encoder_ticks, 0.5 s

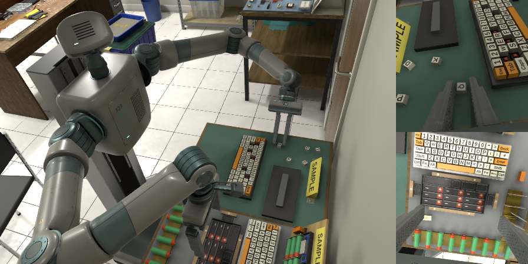R joints 107 55 -88 108 -76 102 52, 550 -323 216, 0 0 -100, 4 -100 0, 128. L joints 74 55 -85 90 125 -57 -68, 635 210 19, 3 -74 -67, -100 -4 0, 26. Torso joints 601. Base. Camera 768 -665 972, -35 62 -70, 92 38 -13
3269,2674,1044,3274,1189,3208,2642,128,2891,2670,1086,3076,3468,1398,1269,26,601,0,0,2048

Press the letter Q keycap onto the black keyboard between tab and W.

3269,2674,1044,3274,1189,3208,2642,128,3009,2626,1003,3131,3296,1339,1474,26,601,0,0,2048
